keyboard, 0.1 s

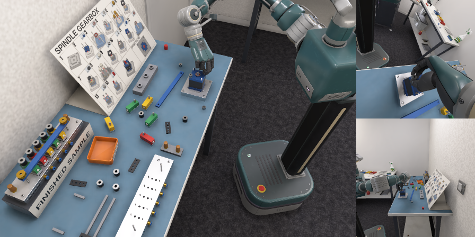R 112 810 887, 2 100 0, 49 -1 -87, 7, tips 16 37 124, 24 59 125, 6 58 124, -10 43 56, -22 42 51. Base. Camera 915, 0 79 61, 100 0 0

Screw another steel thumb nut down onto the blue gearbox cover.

> s1 e11 x7 thumb 0 -1 0 index 0 -1 0
